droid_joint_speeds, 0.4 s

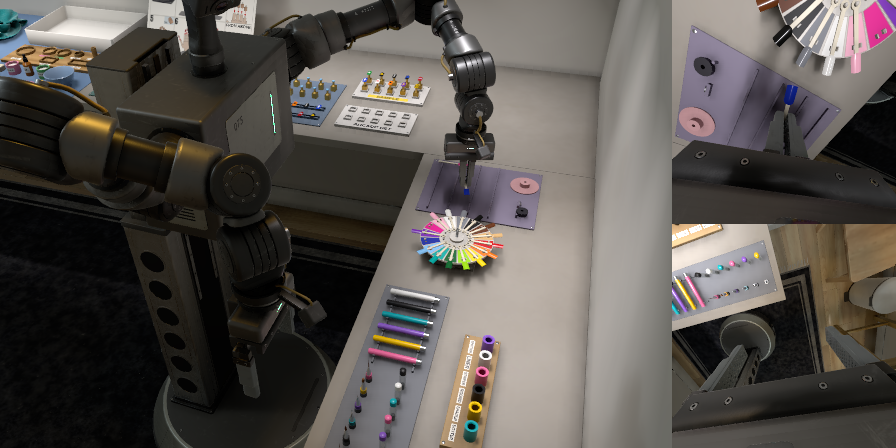R joints -8 137 5 124 -56 33 140, 369 -461 285, 0 0 -100, 0 -100 0, 110. L joints 109 41 -124 107 -65 7 -100, 506 327 83, 0 0 -100, -95 -30 0, 4. Torso joints 675. Base. Camera 692 -995 1023, -29 72 -63, 94 34 -3

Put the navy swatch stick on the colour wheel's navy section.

[0.00, 0.00, 0.00, 0.00, 0.00, 0.00, 0.00, 0.00, -0.03, -0.59, 0.04, 0.19, 0.16, -0.05, -1.19, 0.98, 0.001, 0.000, 0.000, 0.000]
